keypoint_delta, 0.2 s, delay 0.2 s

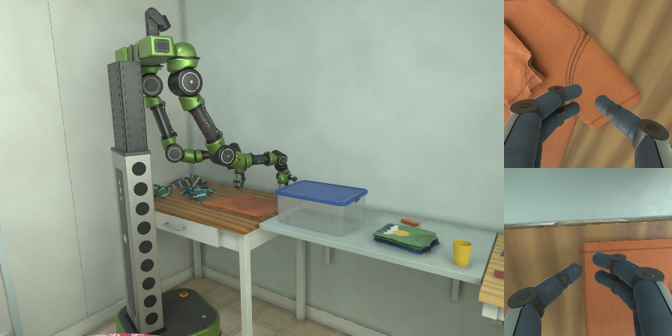R 157 568 1954, -6 99 -8, -57 -11 -81, 13, tips 0 -16 145, 12 14 147, -12 15 146. L -86 551 2156, -4 100 -6, 44 7 90, 16, tips 0 17 146, 12 -15 147, -12 -16 147. Base. Camera 1400, 0 20 98, 100 2 0

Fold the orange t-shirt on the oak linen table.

R501508500502500504497499497t500500500i500500500m500500500 L544518555496500489498499499t500499500i500500500m500501500 B500500500
